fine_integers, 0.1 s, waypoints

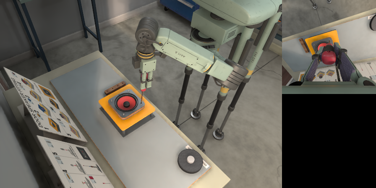R 640 50 239, -1 -5 -100, 28 96 -5, 28. Base. Camera 1057 568 921, -40 -52 -75, -79 61 0
64015,5045,23937,-4454,-31085,788,2842,0,0,0

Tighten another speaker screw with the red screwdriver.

64015,5045,24737,2258,-31186,1207,1946,-8,-13,1
